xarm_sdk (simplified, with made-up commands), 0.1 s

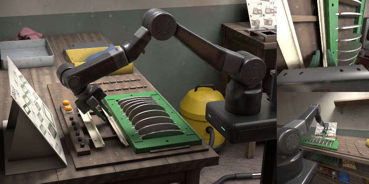R 630 -18 904, -60 -1 -80, -80 -1 60, 18. Base. Camera 968 1551 1625, -26 -89 -36, -96 28 0
arm.set_servo_cartesian([630.1, -17.8, 903.5, 142.9, 0.1, -89.2])
arm.set_gripper_position(139)
base.move(0.0, 0.0, 0.0)

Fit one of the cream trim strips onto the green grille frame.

arm.set_servo_cartesian([627.1, -18.2, 900.8, 142.9, 0.1, -89.2])
base.move(0.2, -0.1, 0.0)
